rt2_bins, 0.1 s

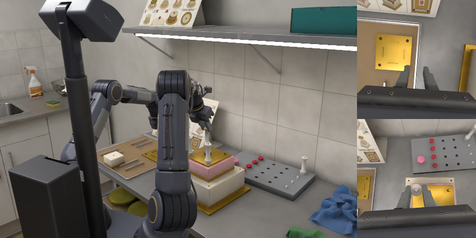R 592 -64 260, 48 -13 -87, -25 -97 0, 24. L 666 197 141, 24 -8 -97, -33 -94 0, 30. Base. Camera -573 -590 749, 82 47 -33, 48 -87 -3

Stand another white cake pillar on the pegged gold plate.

0 128 128 124 128 128 128 255 128 128 128 128 128 128 186 128 128 128
